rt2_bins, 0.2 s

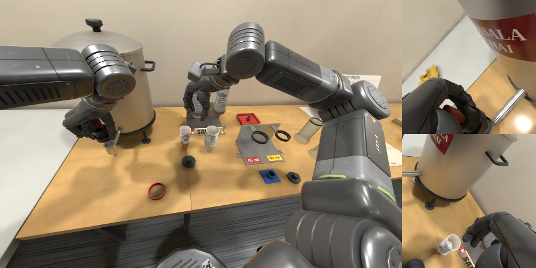R 457 -239 244, 0 0 -100, 99 16 0, 41, tips 15 19 124, 24 75 125, 6 75 126, -10 40 66, -21 39 60. L 533 33 195, 0 0 -100, -59 -81 0, 36, tips 15 -20 125, 23 -72 125, 7 -71 125, -10 -43 56, -22 -41 51. Head -32 36. Camera 156 -48 498, 58 -42 -70, -51 -85 9

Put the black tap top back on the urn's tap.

0 128 128 128 128 128 128 145 128 128 128 128 128 128 128 128 128 128 128 128 128 128 128 128 128 124 128 128 128 200 128 128 128 128 128 128 128 128 128 128 128 128 128 128 128 128 128
